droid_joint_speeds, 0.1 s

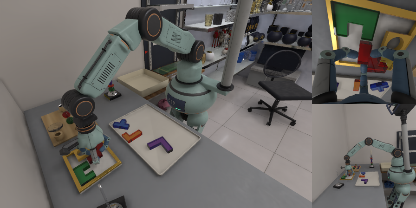R joints -5 53 70 -2 51 117, 621 54 34, 1 -2 -100, -34 -94 1, 31, tips 0 -23 132, 22 12 133, -20 11 132. Torso joints 310. Base. Camera 696 496 542, -55 -61 -57, -74 68 -2

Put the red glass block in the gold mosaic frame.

[-0.01, 0.03, -0.01, 0.00, -0.01, 0.01, 0.89, 0.000, 0.000, 0.000, 0.000, 0.000, 0.000, 0.000, 0.000, 0.000, 0.000, 0.000, 0.000, 0.00]
